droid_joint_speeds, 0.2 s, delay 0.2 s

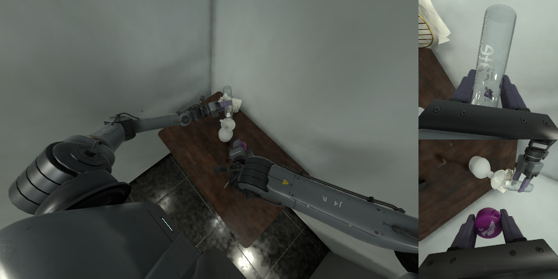R joints 97 9 -113 121 -56 -50 -148, 425 72 1129, 62 36 -70, 11 84 53, 47. L joints 14 44 -43 76 12 19 -55, 626 297 1009, 90 -44 -8, -3 -23 97, 48. Torso joints 591. Base. Camera 200 39 1698, 26 25 -93, 70 -72 0

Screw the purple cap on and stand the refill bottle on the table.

[0.00, 0.00, 0.00, 0.00, 0.00, 0.00, 0.00, 0.61, -0.01, 0.01, -0.04, 0.04, 0.12, 0.02, -0.20, 0.58, 0.000, 0.000, 0.000, 0.00]
